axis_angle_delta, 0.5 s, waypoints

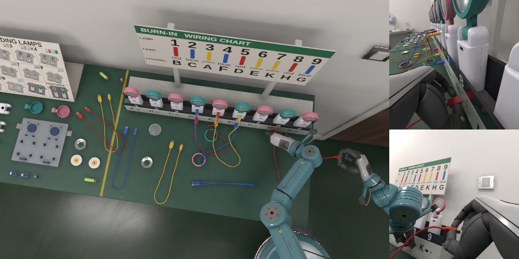R 569 100 145, 37 79 -49, 71 11 70, 0, tips 18 35 106, 19 54 108, 7 44 68. L 658 324 35, 56 3 -83, 2 -100 -2, 9, tips 16 -30 107, 18 -63 109, 6 -45 63. Base. Camera 287 637 1357, 24 3 -97, 15 -99 1

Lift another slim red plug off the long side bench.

right position: 0.0 0.0 0.0; thumb: 0.0 0.2 0.0; index: 0.0 -0.2 -0.1; middle: 0.0 0.0 0.0
left position: -0.2 0.1 0.0; gripper: 1.8; thumb: 0.0 0.4 -0.1; index: -0.1 -0.7 -0.2; middle: 0.0 0.1 1.1
base: 0.0 0.0 0.0
